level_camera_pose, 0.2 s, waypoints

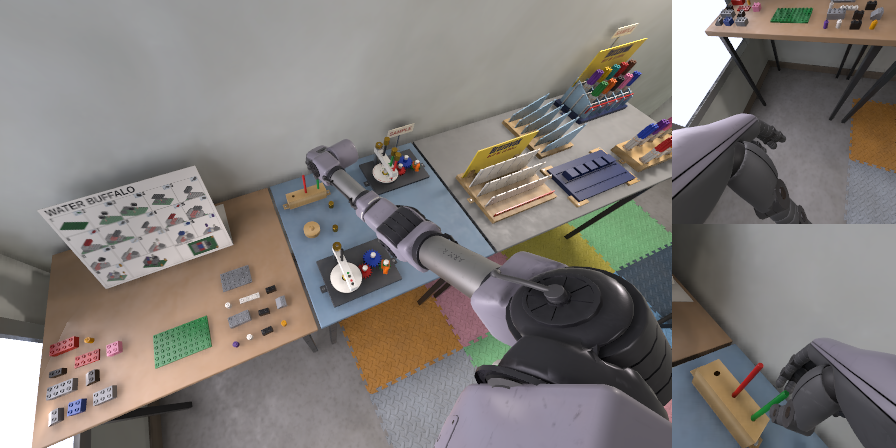R -69 761 647, -6 99 8, -61 -10 79, 22, tips 15 29 124, 22 66 125, 5 66 125, -11 40 66, -27 37 59. L -107 803 -346, 54 84 2, 78 -49 -38, 96, tips 15 12 123, 26 -105 124, 5 -106 125, -16 -106 122, -40 -102 103. Base. Head -53 60. Camera 895, 0 87 50, 100 0 0
R483690412494599508439490579022t500500500i500500500m500500500r500500500l500500500 L473701164554584502578451462096t500500500i500500500m500500500r500500500l500500500 B500500500 E500500

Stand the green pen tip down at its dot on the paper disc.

R483690412494599509439490579021t500501500i500499500m500498500
